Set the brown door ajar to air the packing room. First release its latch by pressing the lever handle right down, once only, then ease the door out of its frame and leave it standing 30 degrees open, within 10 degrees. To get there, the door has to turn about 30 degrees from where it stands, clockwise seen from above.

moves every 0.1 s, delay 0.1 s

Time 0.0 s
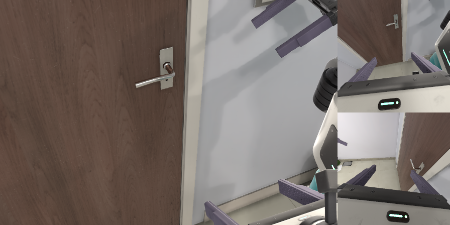C544 R555618433420557479479507598128e636640482 L533637340471559575594503534128e558657244

hold
R498501499500499499500
R495503497499498498496
R490506494498497495500
R484509491497494492500
R477512488496492489500
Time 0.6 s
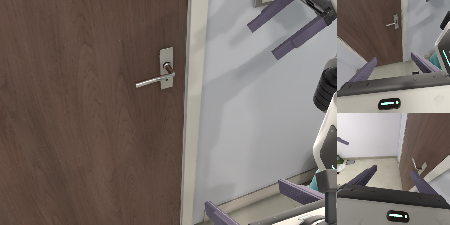C544 R551620430426562473475512596124e633636484 L533637340471559575594503534128e558657244

R471515486496491488495
R467518484495490487500
R465519483493490487500
R462520484492492487500
R460522485491493488496
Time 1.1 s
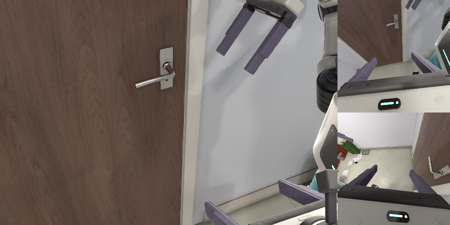C544 R535629423447573456464528589119e617629489 L533637340471559575594503534128e558657244

R458523486491495490500
R457523487490497492500
R456524489489500496500
R455525492488504499496
R458524496487508502500
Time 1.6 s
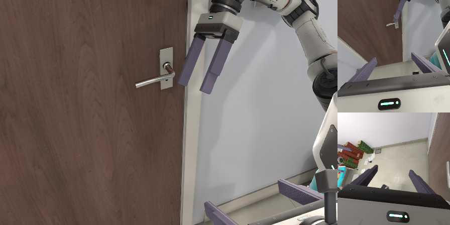C544 R509644416462568438465552578111e591633492 L533637340471559575594503534128e558657244

R462522500488512504500
R467519504489514507500
R472516505490515508495
R477513507492515508500
R481512509492515509500
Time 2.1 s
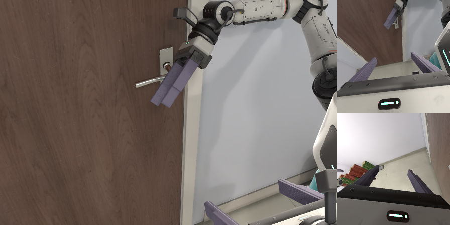C544 R493654416443552436476564573106e598629491 L533637340471559575594503534128e558657244

R483511510493516509500
R485510511493516508496
R488509510494514508500
R491507508494512508500
R493505506494511507500
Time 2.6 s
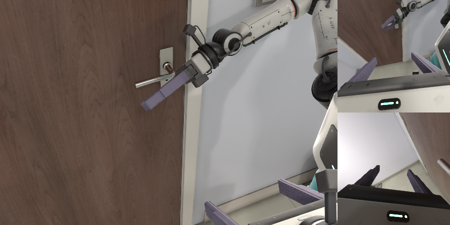C544 R485660422421534450486570570102e604621489 L533637340471559575594503534128e558657244

R492505507494512507500
R491507509494514508495
R491508512494515508500
R493508514494515508500
R494507513494515509500e476523509
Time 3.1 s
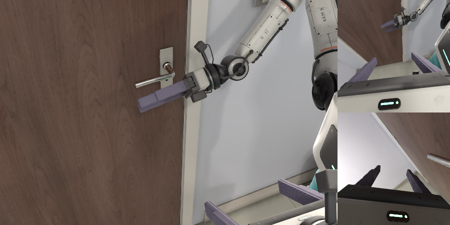C544 R481664427406516470493577564097e590606483 L533637340471559575594503534128e558657244

R495506513494515509496
R496507513494515508500
R496506513493515509500
R497506513493515509500
R498506514494515508496
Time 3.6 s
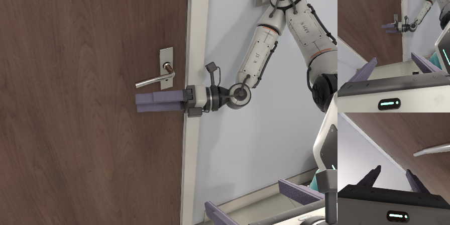C544 R478668434400498497497583555093e582633490 L533637340471559575594503534128e558657244

R499505513494515508500
R500505513493515509500
R500506513493515509500
R500506512494515509495
R501506512494515508500
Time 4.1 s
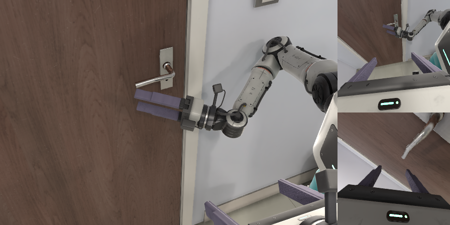C544 R478671441405484526498589546084e584673485 L533637340471559575594503534128e558657244

R502506512493514508500
R502505511494512508500
R502505509495511507496
R502504507496508505500
R501502504497505503500
